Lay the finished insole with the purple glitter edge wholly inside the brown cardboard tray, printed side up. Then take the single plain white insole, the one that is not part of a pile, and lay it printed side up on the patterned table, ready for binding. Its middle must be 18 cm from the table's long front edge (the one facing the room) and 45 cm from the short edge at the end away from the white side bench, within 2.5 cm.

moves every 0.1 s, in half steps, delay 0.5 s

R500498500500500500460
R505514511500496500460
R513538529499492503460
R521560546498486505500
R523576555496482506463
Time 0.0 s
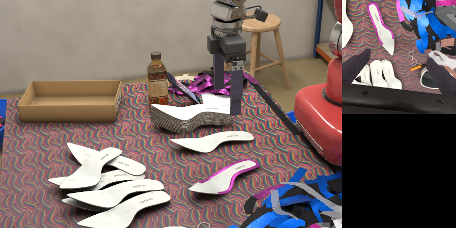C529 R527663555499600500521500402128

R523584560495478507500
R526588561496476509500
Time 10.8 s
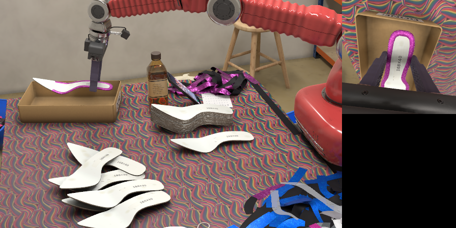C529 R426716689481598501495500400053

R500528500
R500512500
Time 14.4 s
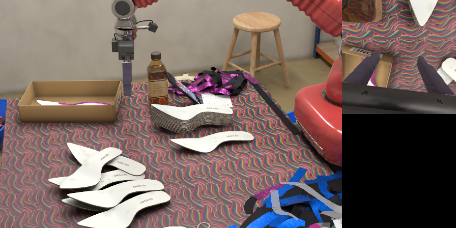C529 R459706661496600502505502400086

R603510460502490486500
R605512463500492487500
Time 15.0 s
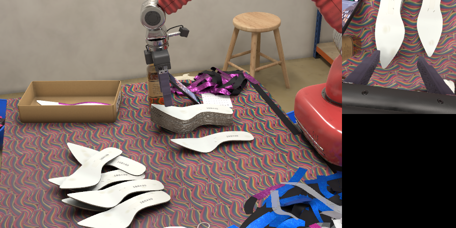C529 R491708644510599504515502401086

R591540477502494490500
R570548483500496491500
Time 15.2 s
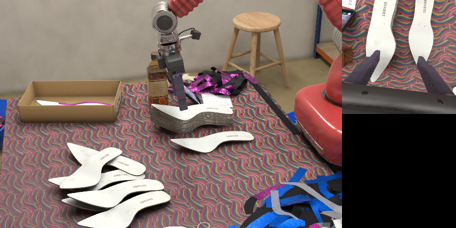C529 R500709641513599504517502402086

R546548488499498494500
R521530494
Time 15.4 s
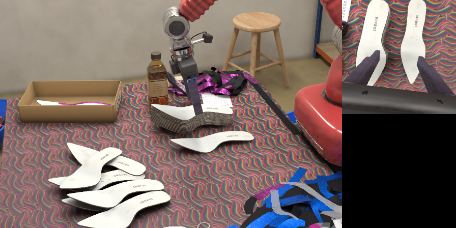C529 R514712637519598505520501402086

R508508498
hold
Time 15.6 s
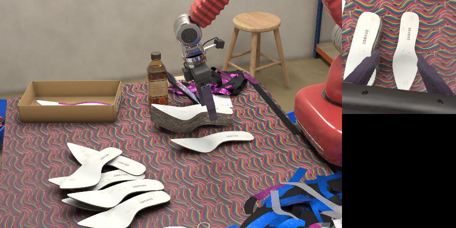C529 R524716634522597506523501403086

hold
R501518502
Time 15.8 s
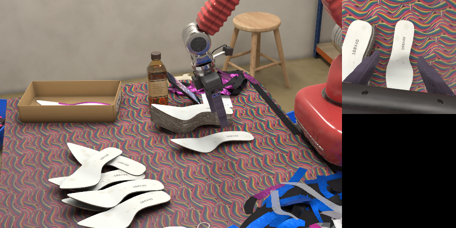C529 R531722633525597507525500403086

R503540501501500502500
R504550500
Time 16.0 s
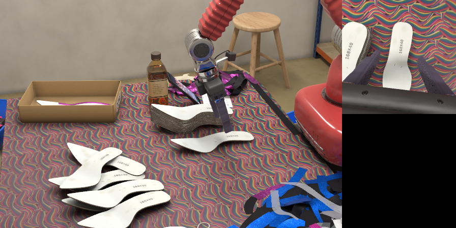C529 R532725632525596507525500403086

R504546500
R505538502
R504528503
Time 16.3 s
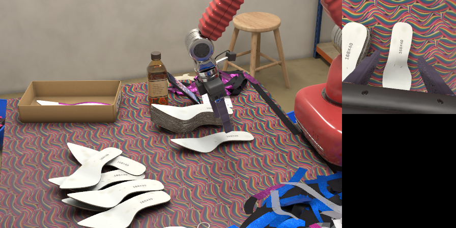C529 R532724632526596506524500403086

R503514501
hold
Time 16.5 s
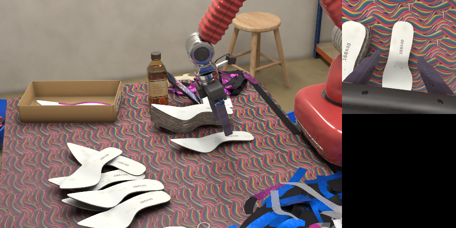C529 R533729632525597507524500403086

R500498500
R500498500500500500495
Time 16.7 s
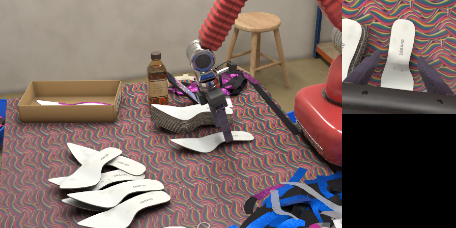C529 R533734632525597507525500403086

hold
hold
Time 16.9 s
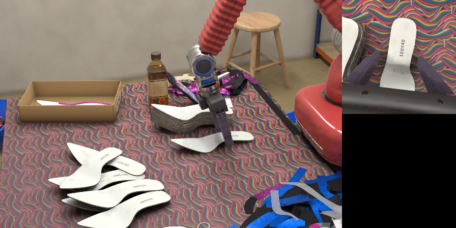C529 R533738632525597507524500403086

R500498500500500500495
R500498500500500500495
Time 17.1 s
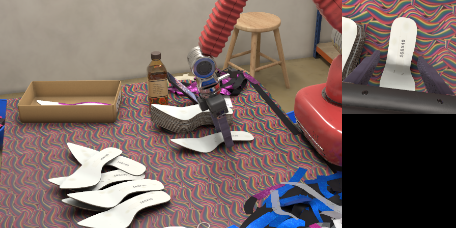C529 R533738632525597507524500403086

R500498500500500500495
R500496500500500500495
R500496500500500500495
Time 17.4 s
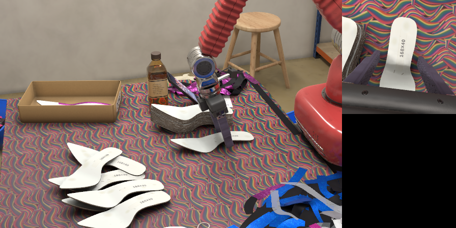C529 R533738632525597507524500403084

R500498500500500500495
R501498502500500500495
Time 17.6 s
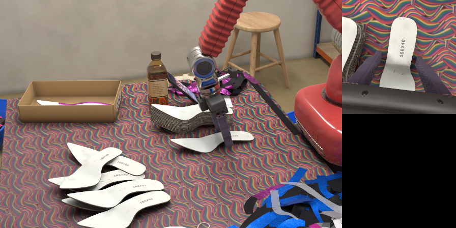C529 R533738632525597507524500403079

R503498501500500500495
R502498499500500500495
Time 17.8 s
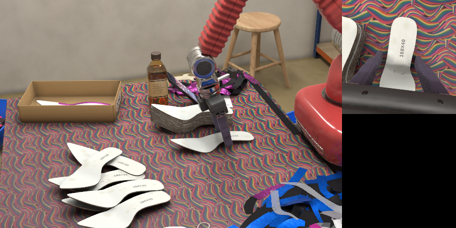C529 R533738632525597507524500403074

R500498500500500500495
R500498500500500500495
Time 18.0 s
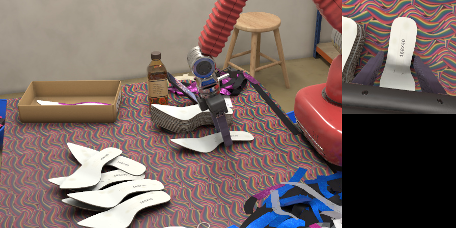C529 R533738632525597507524500403069

R500498500500500500495
hold
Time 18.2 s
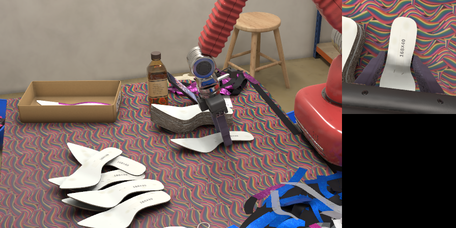C529 R533738632525597507524500403064

R500498500500500500495
hold
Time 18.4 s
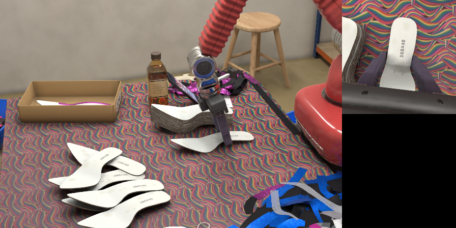C529 R534738632525597507524500403059

R500498500500498500505
hold
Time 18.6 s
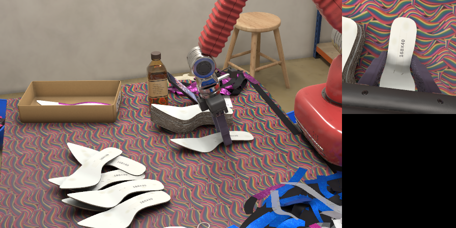C529 R533738632525597507524500403057

R502498499500500500505
R503496501
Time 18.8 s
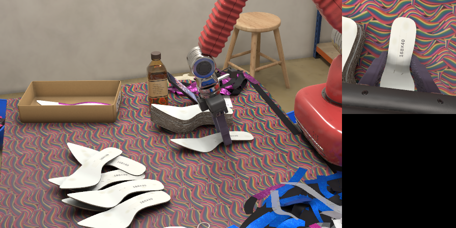C529 R533738632525597507524500403054

R504482503
R505468506500498500500
R512462510500494500505
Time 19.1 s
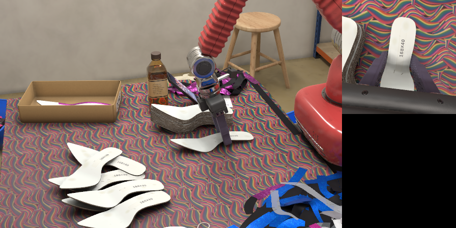C529 R533738632525597507525500403053

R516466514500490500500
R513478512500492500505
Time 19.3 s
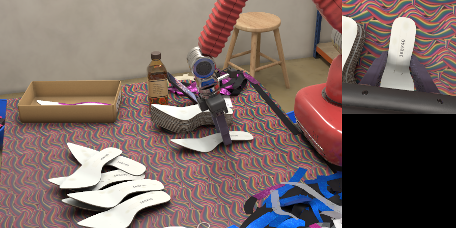C529 R533738632525597507525501403053

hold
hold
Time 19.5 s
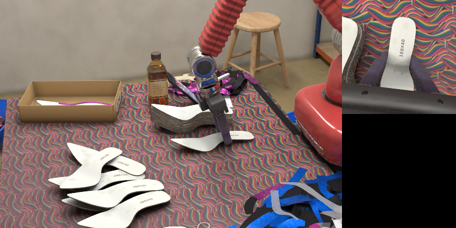C529 R534738632525597507525500403053

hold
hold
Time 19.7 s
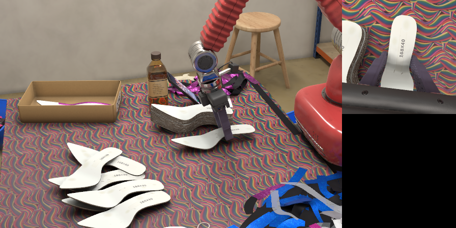C529 R534734633525597507526500403054

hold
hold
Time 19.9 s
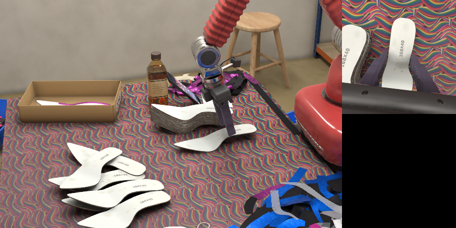C529 R536731635524597508530500405054

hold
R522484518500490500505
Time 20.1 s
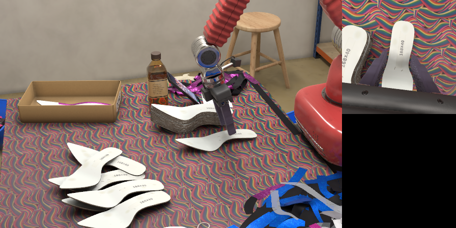C529 R536731635525597508530500405054

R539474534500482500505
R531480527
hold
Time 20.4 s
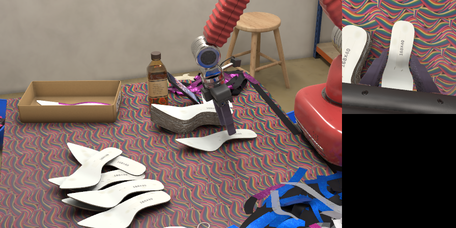C529 R536731635525597508530501405054

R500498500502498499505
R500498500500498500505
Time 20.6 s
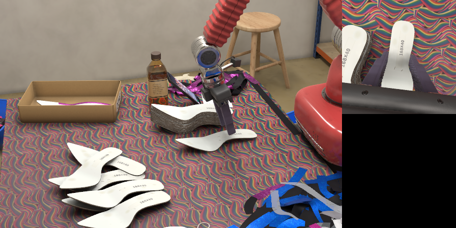C529 R536731635525597508530501405049

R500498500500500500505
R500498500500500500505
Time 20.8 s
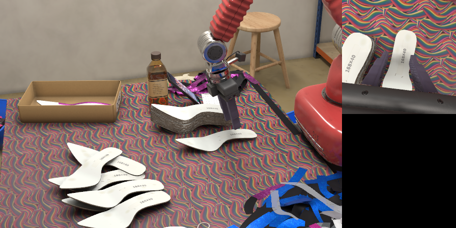C529 R541728639523597510537500407049

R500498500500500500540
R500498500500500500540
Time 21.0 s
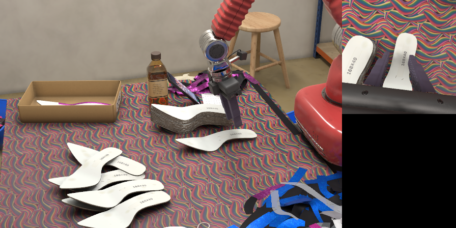C529 R542728640524597510538501407040

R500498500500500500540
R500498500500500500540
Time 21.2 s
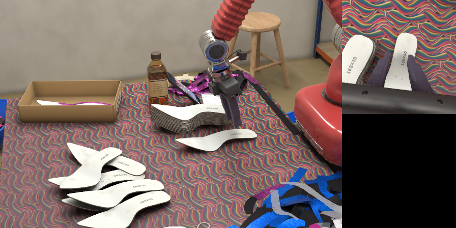C529 R542728640524597510538501408035

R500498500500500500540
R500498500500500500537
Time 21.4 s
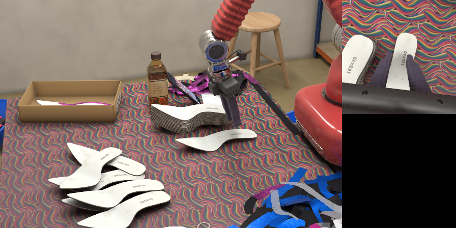C529 R542728639524597511538501408034

hold
hold
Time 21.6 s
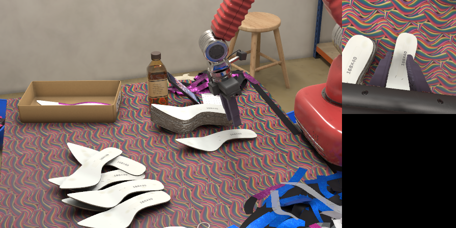C529 R542728639524597511538501408036

hold
hold
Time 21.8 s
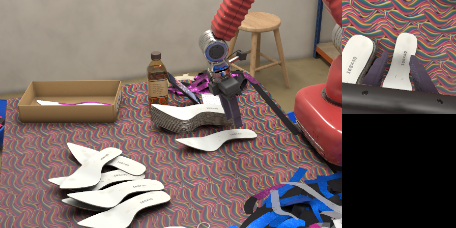C529 R542728639524597511538501408054

hold
hold
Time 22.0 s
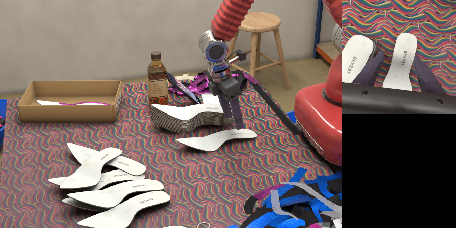C529 R542728639524597511538501408068

R482498482500506500500
R466502468500512500500
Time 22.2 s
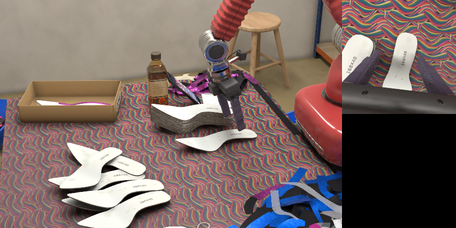C529 R542728639524597511538501408087

R473526473500512500500
R490548489498508501500
R501550497
R503536501
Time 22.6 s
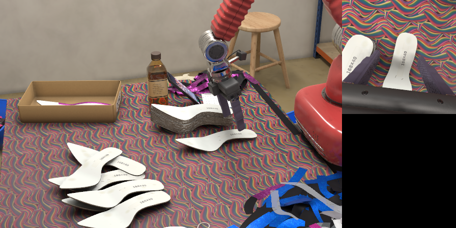C529 R542728639524597511538501408087

R503518501
hold
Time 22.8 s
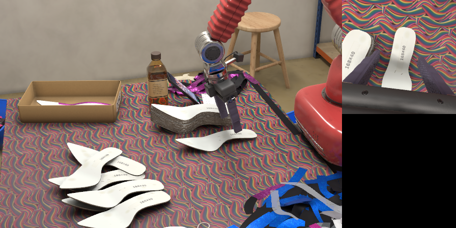C529 R539728637524597510536501407087

R500498500
R500498500500500500495
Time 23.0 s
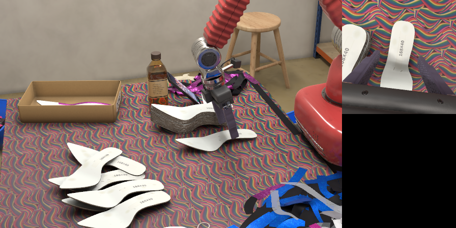C529 R537732635525596509532501405087

hold
hold
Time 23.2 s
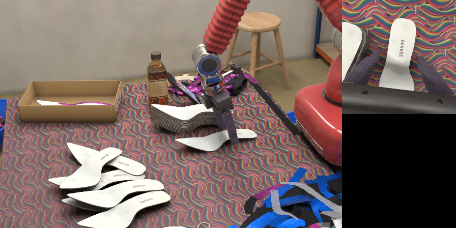C529 R537737635525597508531500405087

hold
hold
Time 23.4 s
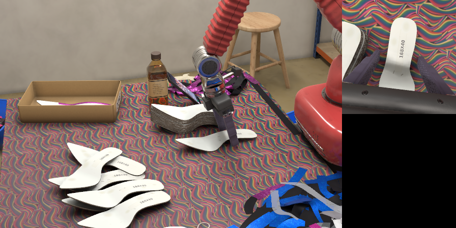C529 R537739635524597508531500405087

R500496500500500500495
hold
R500498500500500500495
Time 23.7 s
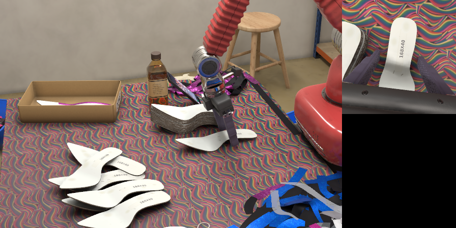C529 R537739635524597508531500405087

hold
R500498500500500500495
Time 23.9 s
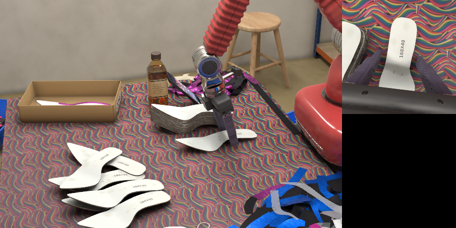C529 R537739635524597508531500405082

hold
R502498499500500500495
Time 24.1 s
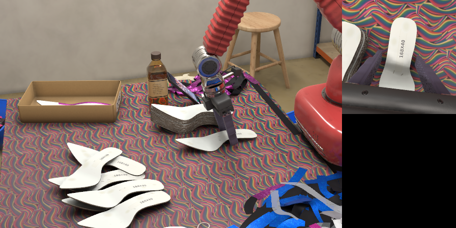C529 R537739635524597508531500405077

hold
R500498500500500500495
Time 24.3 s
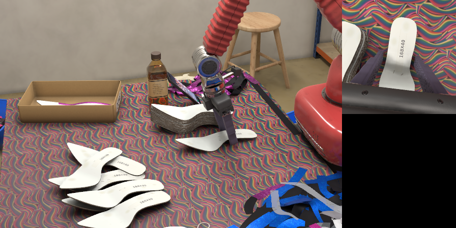C529 R537739635525597508531500405072

hold
R500498500500500500495
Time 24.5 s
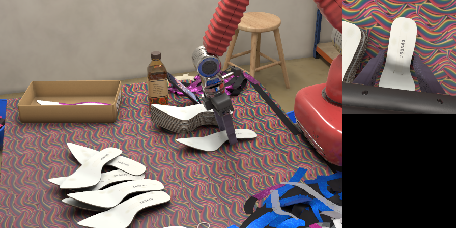C529 R537739635525597508531500405067

hold
hold
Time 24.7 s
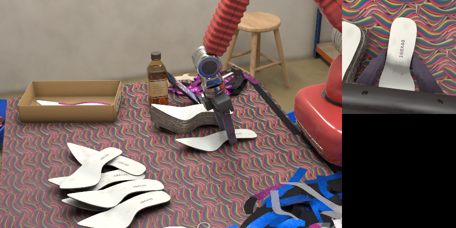C529 R537739635525597508531500405062

R500498500500500500505
hold
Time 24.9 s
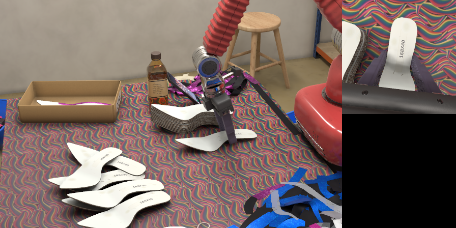C529 R537739635525597508531500405057

R500498500500500500505
hold
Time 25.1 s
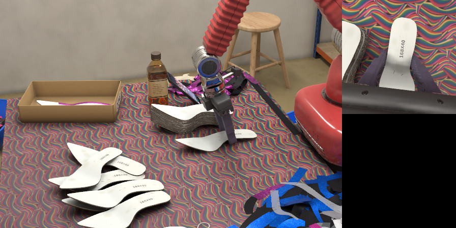C529 R537739635525597508531500405056

hold
R504482503500500500505
R507466505500498500500
R513460513500492500500
R520466517500490500500
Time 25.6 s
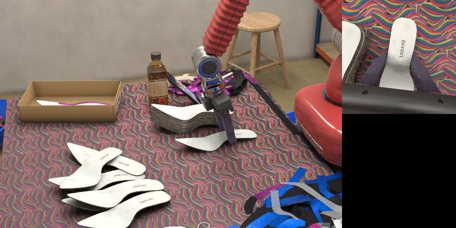C529 R537739635525597508531500405054

R515478512500492500505
hold
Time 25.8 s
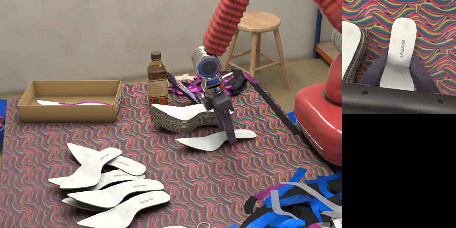C529 R537738635525597508531500405054

hold
hold
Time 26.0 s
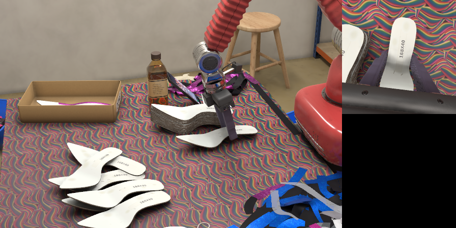C529 R538734635524597508532500405053

hold
R520492517500492500500
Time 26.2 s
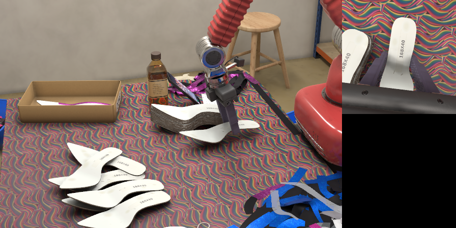C529 R539732637524597509535500406053

R540488536500482500500
R554492549500474500500
